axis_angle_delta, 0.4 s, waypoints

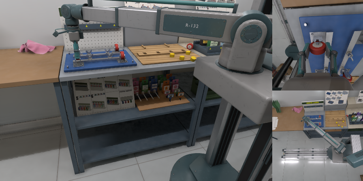R 650 -528 879, 0 1 -100, 2 -100 -1, 48. Base. Camera 583 512 1202, -23 -84 -49, -97 25 1

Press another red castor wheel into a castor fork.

position: 0.0 0.0 -1.1; gripper: 3.8
base: 0.0 0.0 0.0
